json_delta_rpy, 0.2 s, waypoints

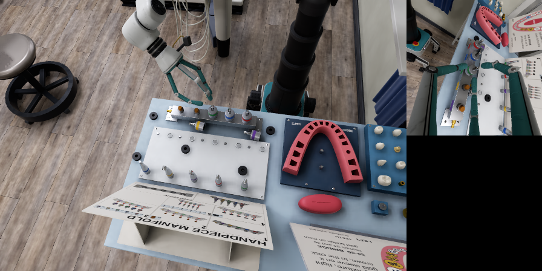R 402 -310 101, 26 71 -65, 96 -15 23, 39, tips 0 -26 199, 23 13 199, -22 13 199. Base. Camera 906 -146 868, -42 -17 -89, -22 97 -8

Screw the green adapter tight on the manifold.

{"arm": {"position": {"x": 2.5, "y": 4.0, "z": 0.4}, "rotation": {"roll": -16.9, "pitch": -14.8, "yaw": 23.3}, "thumb": {"thumb_x": 0.0, "thumb_y": 0.8, "thumb_z": 0.1}, "index": {"index_x": 0.6, "index_y": -0.5, "index_z": 0.0}, "middle": {"middle_x": -0.1, "middle_y": -0.7, "middle_z": 0.1}}, "base": {"forward": 0.1, "left": 0.1, "turn_left": 0.0}}
